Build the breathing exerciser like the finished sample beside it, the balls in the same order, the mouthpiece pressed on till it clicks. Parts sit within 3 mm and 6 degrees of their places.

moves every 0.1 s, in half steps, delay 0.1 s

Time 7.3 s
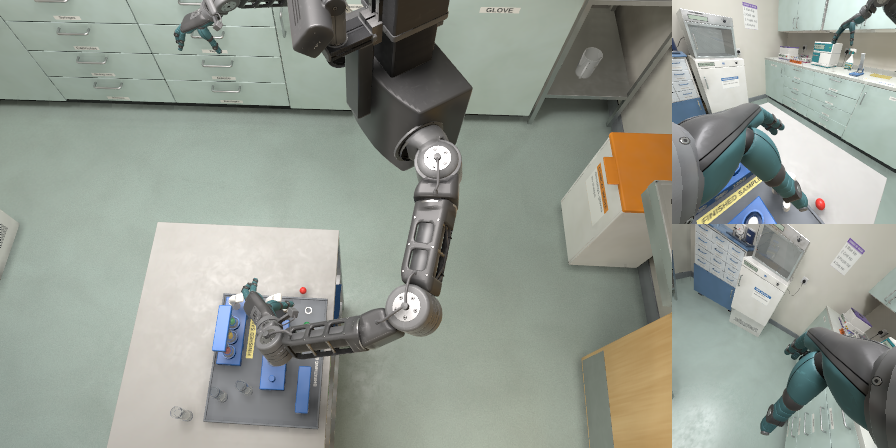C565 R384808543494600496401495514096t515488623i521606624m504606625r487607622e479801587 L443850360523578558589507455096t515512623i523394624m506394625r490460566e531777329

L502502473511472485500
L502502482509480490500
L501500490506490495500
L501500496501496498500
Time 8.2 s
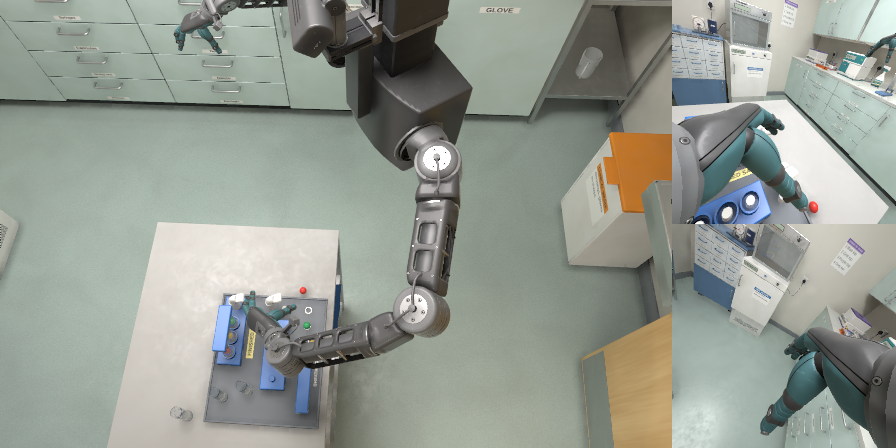C565 R384808543494600496401495514096t515488623i521606624m504606625r487607622e479801587 L444850355519570569596501473096t515512623i523395624m506394625r490460566e535777328

L492526498t500488501i500514501m500512500
L489536495t500487500i501511500m500512500
L487540494t500488500i501511500m500512500
L487540494t500487500i500511500m500512500
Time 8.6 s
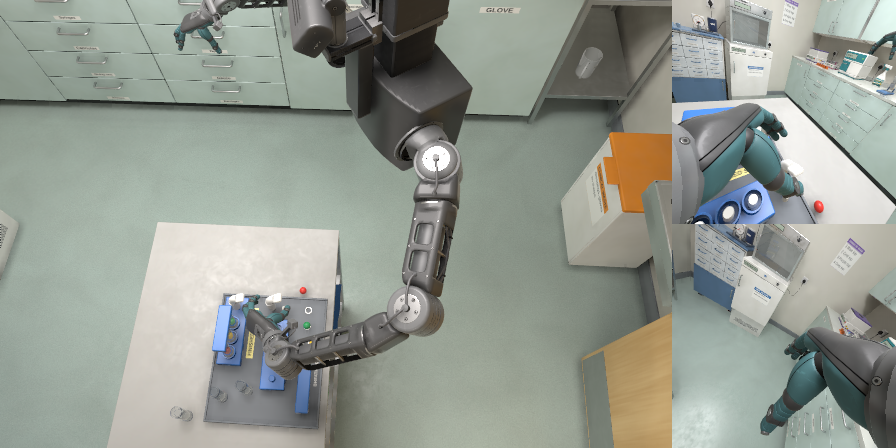C565 R384808543494600496401495514096t515488623i521606624m504606625r487607622e479801587 L442854354519570569596501473074t515498624i523411626m506408625r490460566e532780329

L487540494t500494500i499500500
L487540494t500488499i499504499m500505499r500499499
L487540496t500498500i500504500m500503500r500499500
L485538502498500499500t500498500m501503500
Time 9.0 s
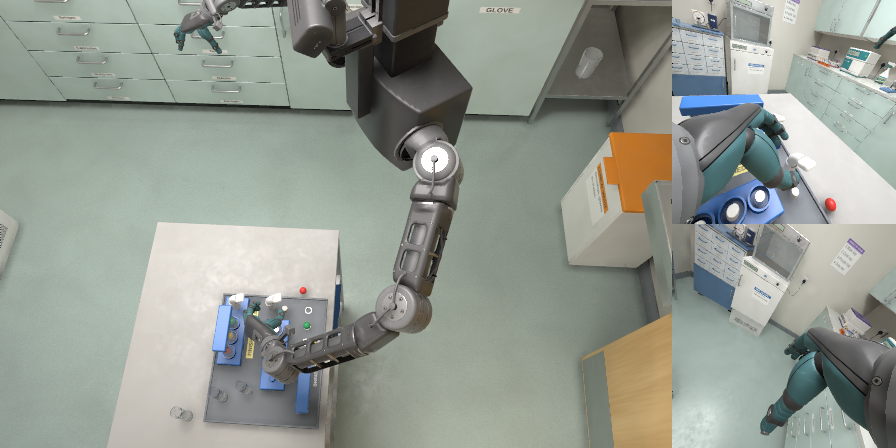C565 R384808543494600496401495514096t515488623i521606624m504606625r487607622e479801587 L439864353519570569596500473049t515484624i523420625m506420625r490460565e526785332

L485538508t501486498i500507500m500509499r500500499
L485532514t500499500i500501500m500501500r500501500
L488528517i500499500
L492516512t499507501r500500501
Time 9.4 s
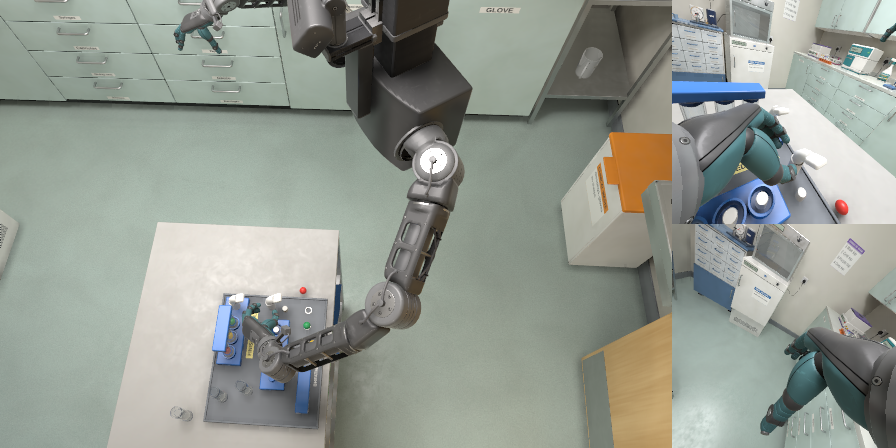C565 R384808543494600496401495514096t515488623i521606624m504606625r487607622e479801587 L436871355519570568596500473039t515478624i523425625m506425625r490460565e521790335

L496506505
hold
Lt500501500
hold
hold
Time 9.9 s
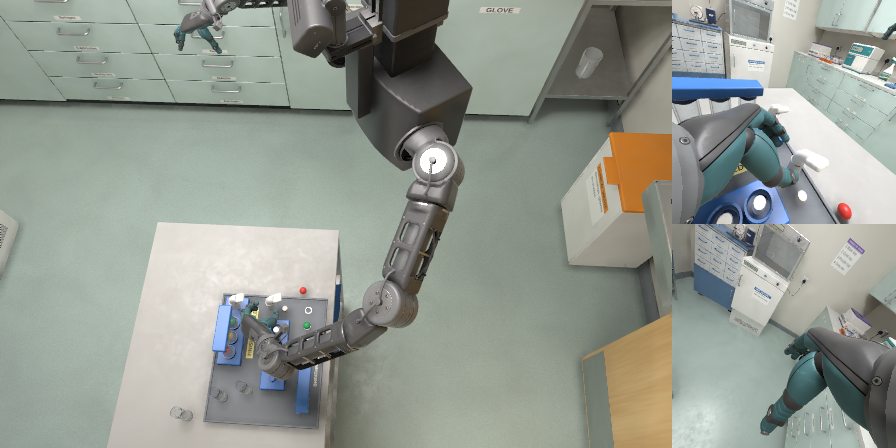C565 R384808543494600496401495514096t515488623i521606624m504606625r487607622e479801587 L435872356519571568596500473046t515483624i523423626m506423625r490460566e520792337

L501514509t500495500i500505500m500504500
L504528522501502498500m500505500
L506540533t500499500i500501500m501500500
L507540531t501493499i500504499m500503499r500500499
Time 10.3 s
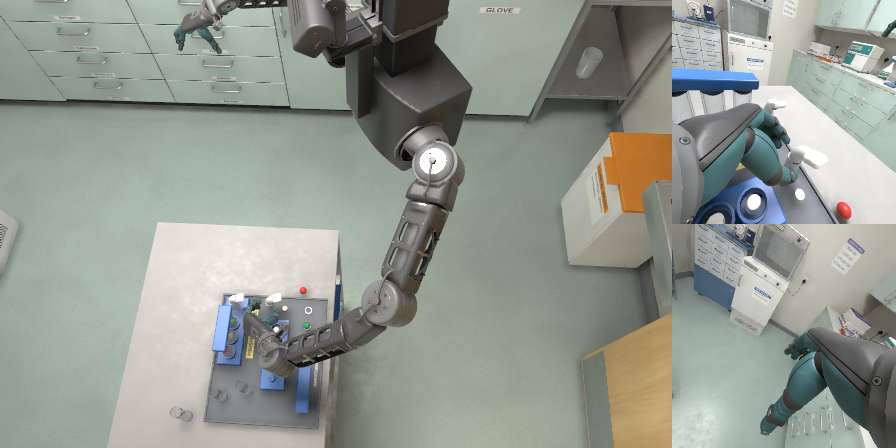C565 R384808543494600496401495514096t515488623i521606624m504606625r487607622e479801587 L436875358520570568596499473039t515480624i523427626m506426625r490460566e519793337

L506530521t500496500i500506500m500505500r501500500
L503516511t500496500i500505500m500504500r501500500
Lt500497500i500504500m500504500r500500501
Lt500496500i500505500m500504500r499500500
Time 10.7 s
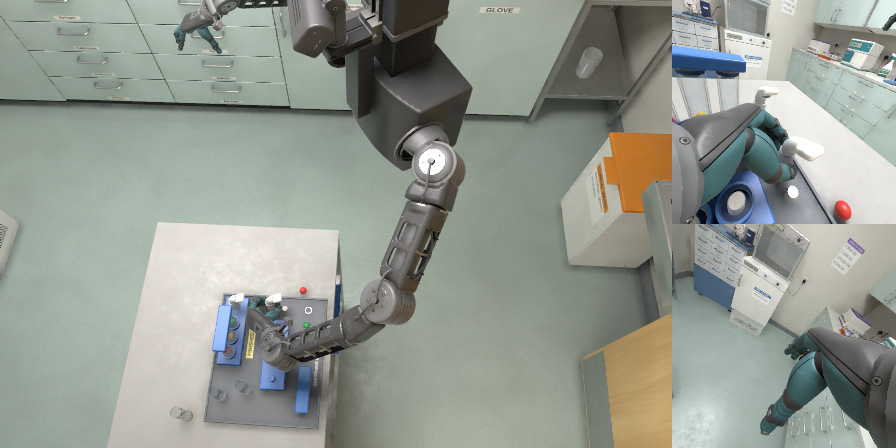C565 R384808543494600496401495514096t515488623i521606624m504606625r487607622e479801587 L437881363520570568596499472030t515476624i523432625m506430625r491460566e518796339

Li500505500m500504500
Lt500496500i500505500m500504500
Lt500496500m500504500
Lt500501500i500500499m500504501
L500498500t500493498i499504499m500502499
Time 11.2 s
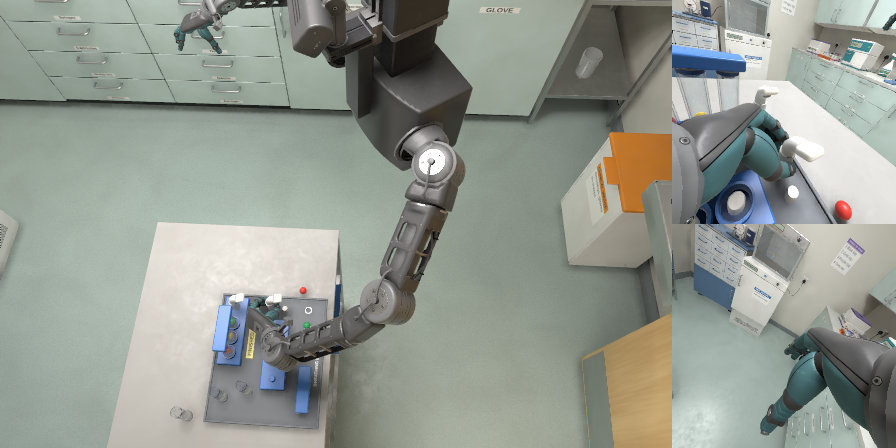C565 R384808543494600496401495514096t515488623i521606624m504606625r487607622e479801587 L437882363520570568596499472021t515472625i524437626m506435625r490460566e518797339

L500484500t502481494i499510497m499507497r500500497
L502470501500498500500t503470489i498515495m499511494
L501462496500488500500t503470488i498515494m499513494r500500497
L504464495500476500500i497515495m500514494r500500497
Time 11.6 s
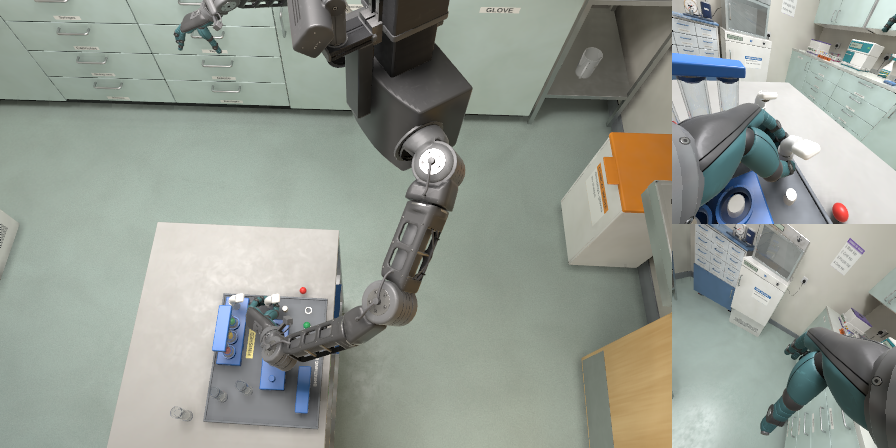C565 R384807543494600496401495514096t515488623i521606624m504606625r487607622e479801587 L437879363520570568596499473017t515470624i524439625m506436625r490460564e520794338

L507472492502466501500
L507478490504462501500r500500497
L507482485506460500500i498516494r500499497
L505484483506460500500
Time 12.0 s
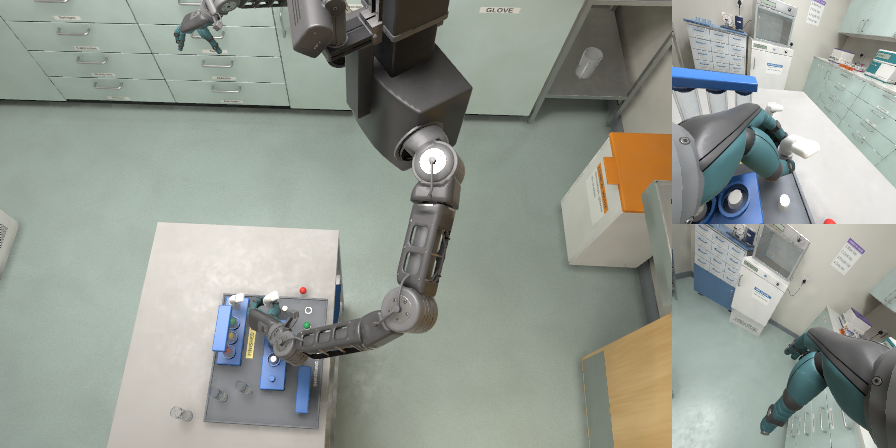C565 R384808543494600496401495514096t515488623i521606624m504606625r487607622e479801587 L437872361504570572600500494017t515469624i523439625m506436625r490460560e531789332

L507486479506460502500r500499497
L507486477506460502500
L508488475508460502500
L506488475510460503500i497515494m499515493r500499499
